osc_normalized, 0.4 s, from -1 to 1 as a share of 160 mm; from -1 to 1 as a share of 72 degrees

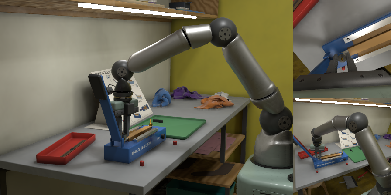R 524 270 93, 0 0 -100, -35 -94 0, 23. Camera -116 1472 452, 41 -90 -17, -91 -42 1

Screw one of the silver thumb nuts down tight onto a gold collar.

[0.000, 0.000, -0.002, 0.000, 0.000, -0.613, 0.40]
